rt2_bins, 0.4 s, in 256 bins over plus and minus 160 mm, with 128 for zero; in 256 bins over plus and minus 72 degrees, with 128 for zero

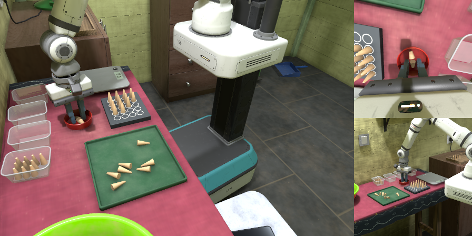R 611 64 19, -1 0 -100, 100 9 -1, 21. Base. Camera 715 721 506, -46 -64 -62, -83 56 4

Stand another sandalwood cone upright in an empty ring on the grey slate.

0 127 131 140 128 128 128 207 128 128 128
